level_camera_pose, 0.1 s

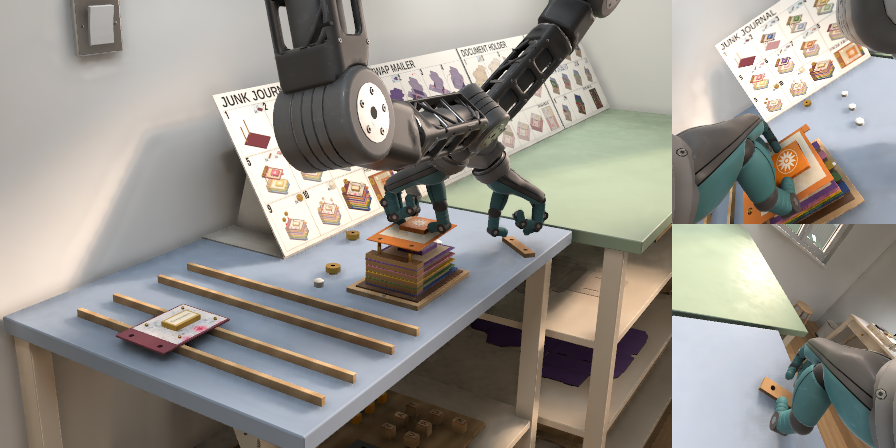R 318 480 1366, 0 100 0, 97 0 23, 17, tips 17 25 107, 17 69 108, 7 43 74, -10 40 66. L 125 412 1203, 5 100 5, 82 -1 -57, 25, tips 17 -19 107, 16 -74 107, 6 -45 63, -10 -43 56. Base. Camera 496, 0 32 95, 100 0 0
R579620592500600500597500523017t500500500i500500500m500500500r500500500 L531603551505600505582499443025t500500500i500500500m500500500r500500500 B500500500

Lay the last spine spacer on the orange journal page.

R579620591500600500597500523017t500499500 L531604551505600505582499443010t499496499i501505499
